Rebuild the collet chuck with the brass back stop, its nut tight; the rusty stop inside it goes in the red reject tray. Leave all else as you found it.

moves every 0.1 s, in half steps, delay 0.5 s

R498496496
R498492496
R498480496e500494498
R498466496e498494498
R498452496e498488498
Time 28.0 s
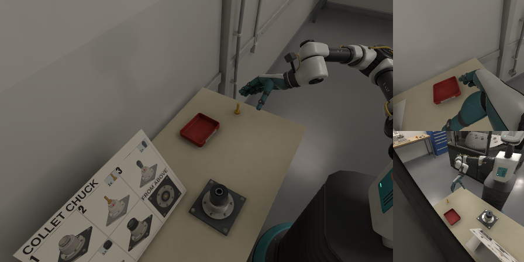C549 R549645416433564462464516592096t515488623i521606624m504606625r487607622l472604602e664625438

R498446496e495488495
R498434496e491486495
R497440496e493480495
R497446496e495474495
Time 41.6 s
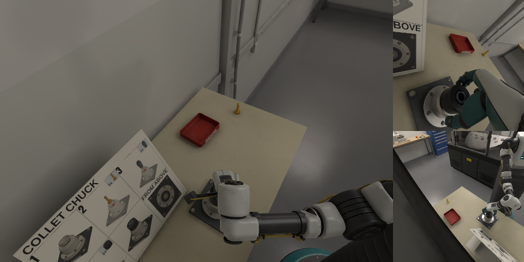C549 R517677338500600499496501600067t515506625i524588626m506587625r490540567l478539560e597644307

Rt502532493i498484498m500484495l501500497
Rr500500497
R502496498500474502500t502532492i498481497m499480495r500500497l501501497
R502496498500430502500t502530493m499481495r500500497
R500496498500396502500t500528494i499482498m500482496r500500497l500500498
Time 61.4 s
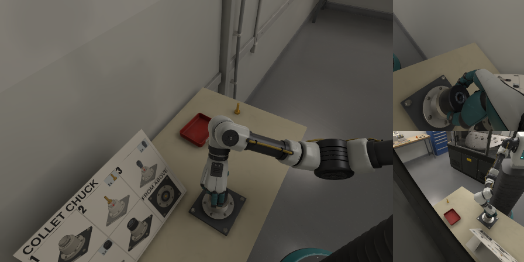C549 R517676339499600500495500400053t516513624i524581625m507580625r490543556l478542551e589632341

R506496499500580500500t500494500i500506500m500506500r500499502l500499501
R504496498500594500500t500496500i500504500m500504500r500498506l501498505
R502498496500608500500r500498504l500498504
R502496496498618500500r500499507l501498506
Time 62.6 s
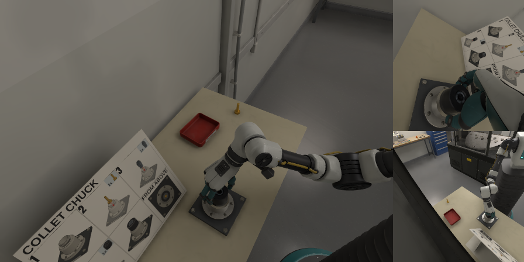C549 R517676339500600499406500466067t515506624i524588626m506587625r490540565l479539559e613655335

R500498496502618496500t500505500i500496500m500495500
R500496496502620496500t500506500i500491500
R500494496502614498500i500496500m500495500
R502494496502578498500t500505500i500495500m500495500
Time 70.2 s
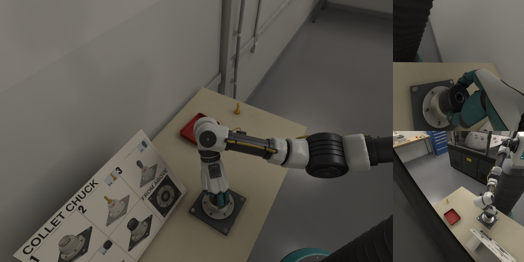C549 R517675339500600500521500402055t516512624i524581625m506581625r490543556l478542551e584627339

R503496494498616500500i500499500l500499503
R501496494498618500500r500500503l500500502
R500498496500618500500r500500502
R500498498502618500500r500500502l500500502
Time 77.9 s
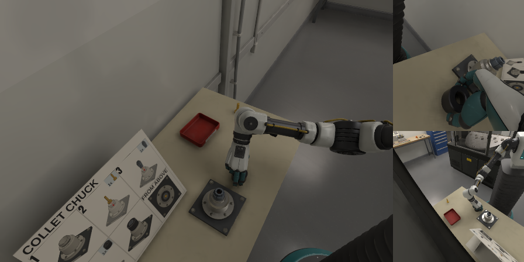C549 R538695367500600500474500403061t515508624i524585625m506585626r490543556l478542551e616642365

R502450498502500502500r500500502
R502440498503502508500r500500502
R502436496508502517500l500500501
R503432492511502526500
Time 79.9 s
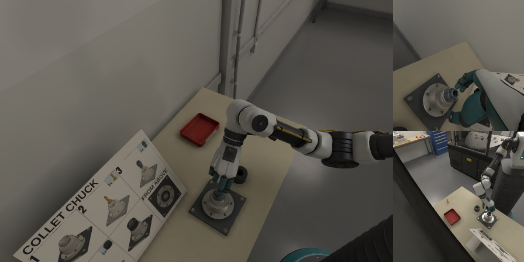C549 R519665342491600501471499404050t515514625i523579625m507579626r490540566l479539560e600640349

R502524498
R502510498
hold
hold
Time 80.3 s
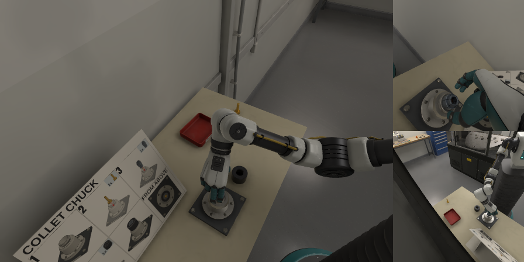C549 R517671339500600499471500404050t515514625i523579625m507579626r490540566l479539560e596639345

hold
Rt500513500i500488500m500487500
hold
Rt500512500i500489500m500492500
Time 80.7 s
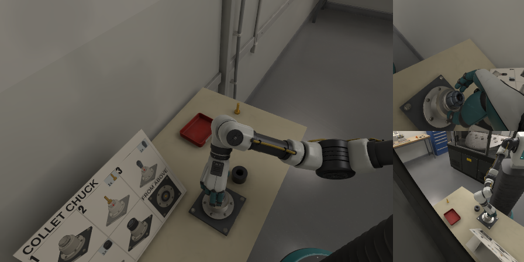C549 R517676339500600500471500404050t515514625i523579625m507579626r490540566l479539560e597640344

Rt500502499i500501500m499498498r500500499l500500499
Rt501506498i500500499m499497497r500500497l500500498
Rt501507498i499499499m499496498l501500497
R502486498t501511498i499492499m500493499r500500497
R502468496t500511498m500492499r500500497l501501497
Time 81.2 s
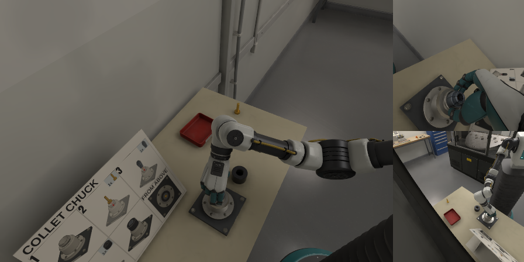C549 R517676339500600499471499404032t515523625i524570626m507571627r490540566l479539560e597640344

R500450496t500512497i499491498r500500497
R502440498500504500500t500514497m500492498r500500497l500500498
R502436498500506500500t501516496r500500497l500500498
R502436498500508500500t501517495i499492498l500500498
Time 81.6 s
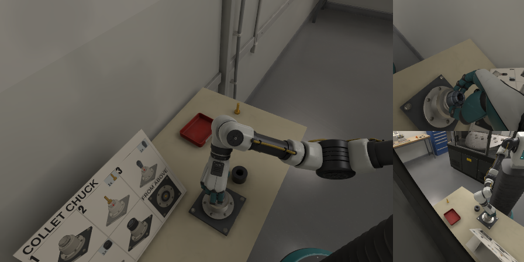C549 R517676339500600500471500404031t515525624i524571625m506571625r490540564l479539558e597640345

R490444487500510500500t501518495m500492497r500501498l500501498
R472456468500512500500
R450470446500514500500
R436482430502516500500r499501498l500501499
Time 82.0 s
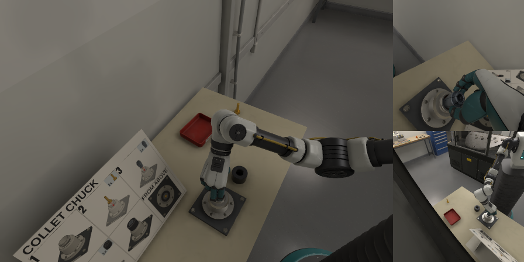C549 R517667339500600500469500405030t515524624i523569625m506569626r490540560l479540555e596638346

R429500423502518500500
R430518425500518500500
R441544438500518502500
R457568453502518502500r500502499l500501499
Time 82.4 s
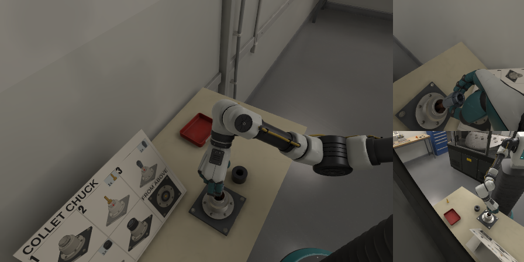C549 R513658335500600499462499407029t515525624i523569625m506569626r491541558l479540553e591635341

R473580471502516502500
R486578482502514502500
R495566493502512502500
R500554496500508502500
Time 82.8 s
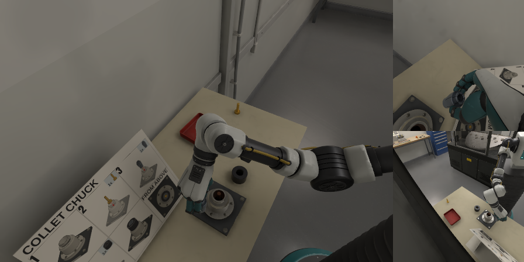C549 R499660321501600499451500413029t515525624i524569625m506569626r490542556l478541552e583628328

R502532498500506502500
R504514498
hold
hold
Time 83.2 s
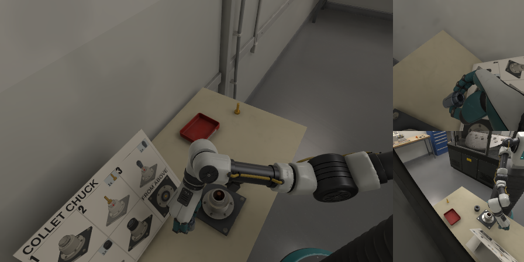C549 R493676315501600500442501418029t515525624i524569625m506569626r490543556l478542551e583629323

hold
R502506498
R502518498
R502524498
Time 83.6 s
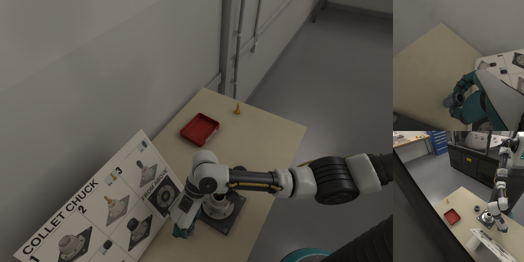C549 R493683315500600500439500421029t515525624i524569625m506569626r490543556l478542551e583630323

R502518498
R504510498
hold
hold
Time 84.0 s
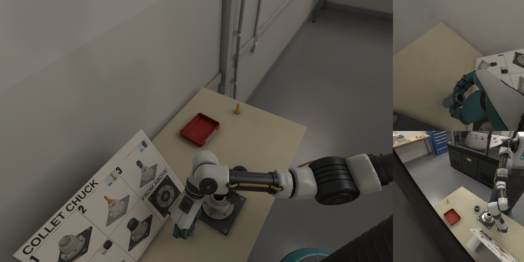C549 R493685315500600500439500421029t515525624i524569625m506569626r490543556l478542551e583630323

R502496498
hold
hold
R502496498500502500500t501509498i499495499m500496499
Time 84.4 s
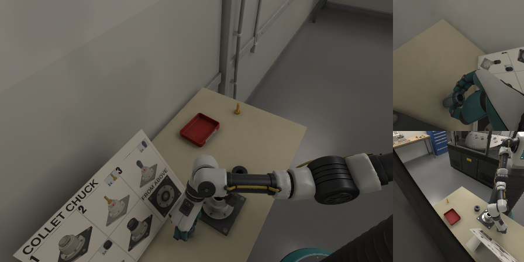C549 R493688315500600500439500421029t515525624i524569625m506569626r490543556l478542551e583629323

R502496498500504500500t499500500i500499500m500499500
Rt500498500i500502500m500502500
Rt500496500i500504500m500504500
Rt500491500i500511500m500511500r500499502l500499501
Rt500491500r500496504l501498505
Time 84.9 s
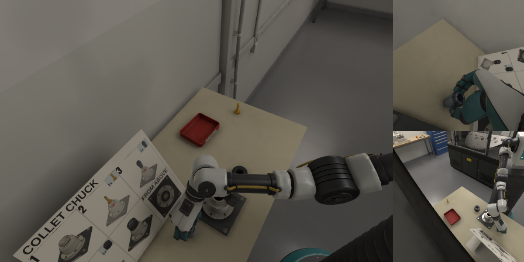C549 R493688315500600500439500421029t515525624i524569625m506569626r490543556l478542551e583629323

Rt500494500i500506500m500506500r500499505l500499503
Ri500501500r500499503l501498505
Rr500501505l500500503
R504486498500502500500
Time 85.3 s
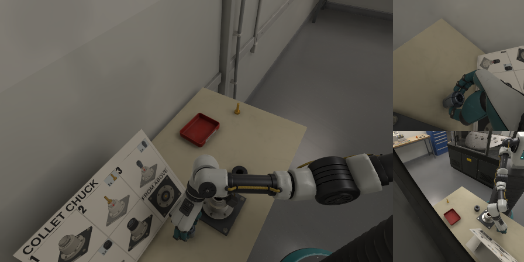C549 R493688315500600500438500422036t515521624i524572625m506572626r490543556l478542551e583630323

R504468498500504500500l500500502
R504452498502506504500r500500502
R504446498501510510500
R510450499500514516500r500499501l501500501
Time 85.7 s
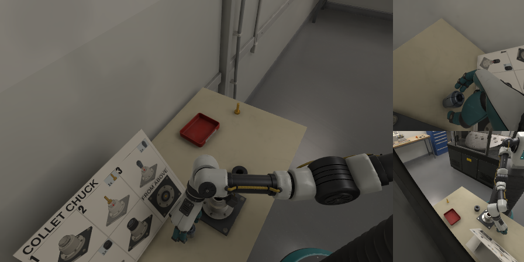C549 R493688315500600500438500422051t514514624i524580625m506580626r490541561l478540556e583629323

R513452506499516526500r500499501
R523458511498514532500t501512500i500488500m500487499l501499501
R530462520498514534500
R535470524496514534500t500501500i500499500m500498499
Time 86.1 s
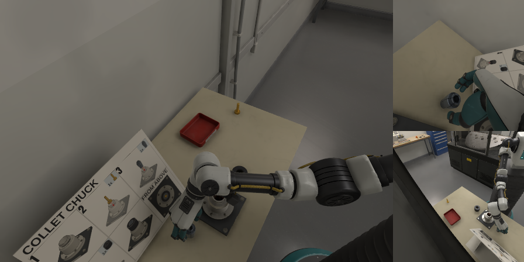C549 R493682315498600500435499424051t514514624i524579625m506580626r490541565l478540558e587634323

R539478529496514536500t500506499i500498499m500498499r500500499l500500499
R546484536497516526500t500503500i500498500m500498500r500500501l500500501
R555488547497522510500t500505499m500496500r500500499l500501500
R553492549495522491500t501509498i499493499m500494499r500500498l500501498
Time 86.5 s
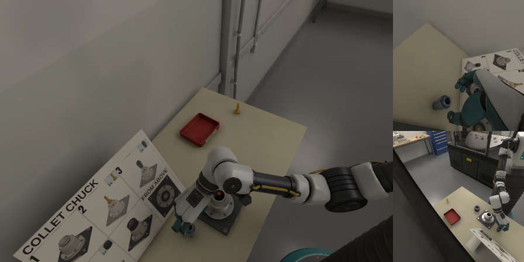C549 R495673317480598500429486431040t515519625i524574626m506574626r490540566l479539559e599646324

R541496541495520475500t500499500i500499500m500501500r499500500l501500500
R532498536496516467500t500504500i500498500m500499500r499500500l500499500
R528498534496514465500t499495501i501502501m500502501r500500502l500499502
R527502529496514465500t500502500i500498500m500498500r501500500l500500499
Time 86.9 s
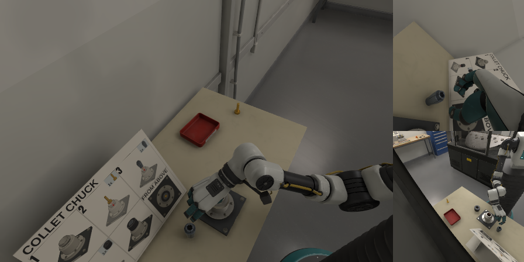C549 R503669324461592501426469440029t515525624i524569625m506569625r490540566l479539559e615656330

R525504527496514469500t500498501i500501500m500500501r500500501l500500501
R522510521497512475500
R514516514498510482500m500501500l500500501
R507522505499508490500t500499500
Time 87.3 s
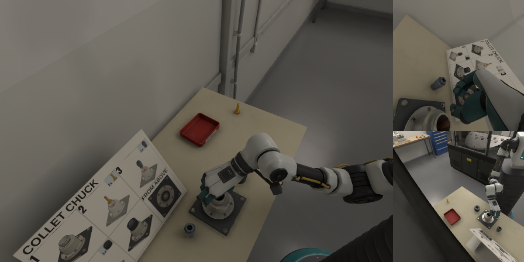C549 R512669333477597502415481451023t515528624i523566625m506567625r489540565l479539559e615655336

R504526500
R502520498500502498500
hold
hold
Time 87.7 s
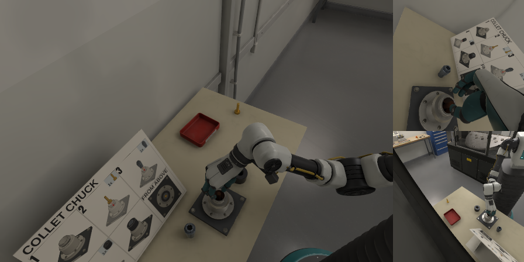C549 R517671338496600501409497460025t515527625i524567625m506567626r490540566l478539560e612653339

hold
Rt500506500i500496500m500496500
hold
Ri500495500m500495500
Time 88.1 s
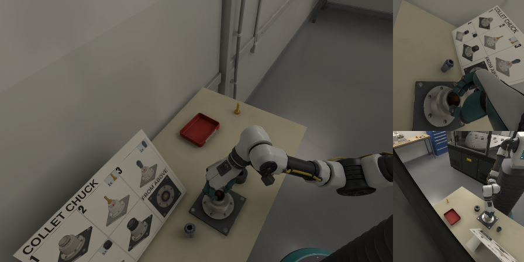C549 R518676339500600500407500463026t515526624i524567625m506567625r490540566l478539560e613654338

Rt500505500i500495500m500495500
Rt500500499i500495500m500495500
Rt500499500i500495500m500495500
Rt500498500i500495500m500495500
Ri500495500m500495500
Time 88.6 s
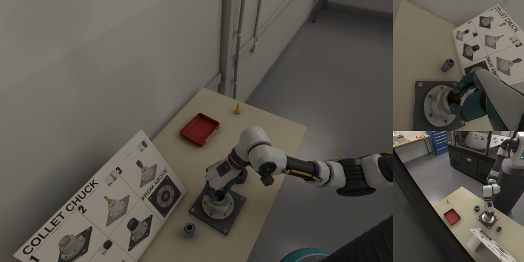C549 R518676339500600500407500463018t515531625i524563625m506563625r490540566l478539560e613654338

Ri500494500m500495500
Ri500495500m500495500
Rt500504499i499499499m500499499
Rt500508498i499498498m500499498r500501498l501500498
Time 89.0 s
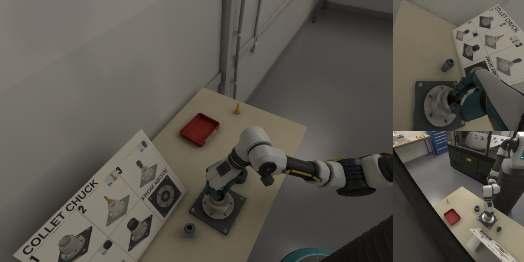C549 R517676339500600500407500463012t515531624i524557626m506557625r490540566l478539560e613654338

Rt501513497i499497498m500498498r500500497
Rt501511497i499495498m500496498l501501497
R502486496i499494498m499495498r500500497
R502468496m499494497r500500497l501501497
